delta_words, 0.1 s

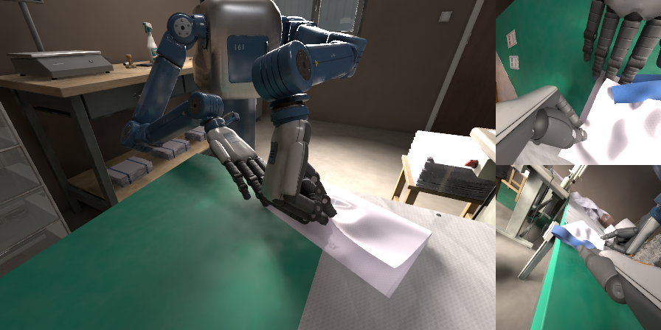R -20 401 549, 2 98 -19, 69 -15 -71, 43, tips 79 147 106, 38 204 137, 6 219 144, -25 206 139, -57 174 121. L 148 303 341, 72 68 -13, 66 -61 44, 0, tips 21 -56 178, 23 -76 179, 9 -64 89, -14 -61 80, -31 -59 73. Camera 1062, 0 49 87, 100 0 0

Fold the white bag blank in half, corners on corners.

R down 1 tipaway 1 close 2t500500500i500499501m500497503r500500500l500500500 L left 4 down 6 near 3 tipaway 0t501484495i502515495m500501500r500500500l501500501
